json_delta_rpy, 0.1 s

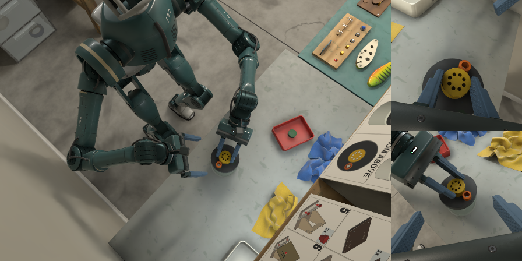R 503 -214 177, 45 57 -68, 79 -62 0, 110. L 556 -143 112, 23 -72 -65, -95 -31 0, 42. Base. Camera 721 -392 1207, -26 22 -94, 74 67 -5

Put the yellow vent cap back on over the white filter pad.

{"left": {"position": {"x": 0.1, "y": 0.0, "z": 4.0}, "grip": 0.29}}
